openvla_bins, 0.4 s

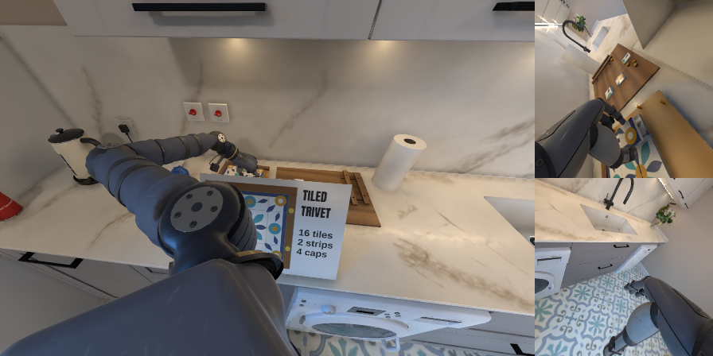R 521 462 -20, 0 73 68, 91 -28 30, 96, tips 15 -12 123, 21 106 124, 4 106 125, -13 107 122, -28 104 102. L -77 0 788, 4 57 82, -99 -11 12, 27, tips 15 -18 124, 15 -75 125, 6 -45 62, -10 -42 56, -22 -41 51. Base. Head 66 43. Camera 602, 0 -73 -68

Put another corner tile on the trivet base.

128 128 128 128 128 128 255 128 128 128 128 128 128 128 128 128 128 128 128 128 128 128 60 142 116 128 133 133 33 128 128 128 128 128 128 128 128 128 128 128 128 128 128 128 128 128 128 128 128
